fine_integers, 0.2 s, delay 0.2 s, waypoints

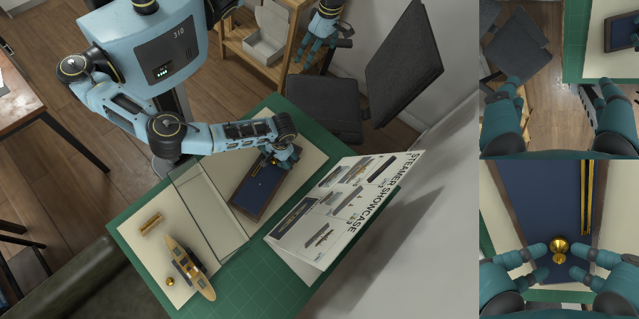R 497 100 859, -1 10 -100, -99 -11 0, 28, tips 18 -22 109, 19 22 109, -19 22 109, -19 -22 109. L 378 366 1084, 0 0 -100, 0 -100 0, 112, tips 19 66 131, 19 -66 131, -19 -66 131, -19 66 131. Base. Camera 702 -278 1687, -32 30 -90, 69 72 0
49679,10007,85936,-22845,20553,1117,2751,1849,-2190,10905,1857,2182,10898,-1857,2154,10871,-1857,-2191,10905,37792,36590,108353,31396,4,-23,11170,1856,6607,13105,1857,-6612,13102,-1857,-6612,13102,-1857,6609,13104,0,0,0

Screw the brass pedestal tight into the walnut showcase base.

48591,9554,85772,-28526,12027,1450,2858,1848,-2339,10835,1857,2323,10820,-1857,2108,10834,-1857,-2122,10856,37791,36507,108368,31407,3,-11,11170,1856,6608,13105,1857,-6612,13102,-1857,-6612,13102,-1857,6609,13104,-17,25,-3
